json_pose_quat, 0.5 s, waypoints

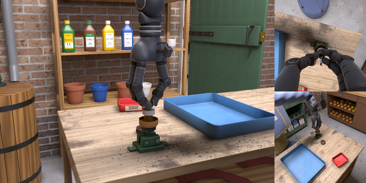R 678 -3 148, 0 0 -100, 23 97 0, 9, tips 0 -16 177, 15 15 178, -15 16 178. Camera 177 543 352, 69 -68 -24, -70 -71 0
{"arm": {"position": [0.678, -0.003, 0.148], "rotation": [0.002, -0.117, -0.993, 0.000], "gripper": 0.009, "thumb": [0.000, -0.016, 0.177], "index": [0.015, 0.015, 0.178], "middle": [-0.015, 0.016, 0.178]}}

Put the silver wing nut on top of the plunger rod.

{"arm": {"position": [0.678, -0.003, 0.147], "rotation": [0.003, -0.117, -0.993, -0.003], "gripper": 0.037, "thumb": [0.000, -0.031, 0.177], "index": [0.015, 0.031, 0.178], "middle": [-0.015, 0.030, 0.178]}}
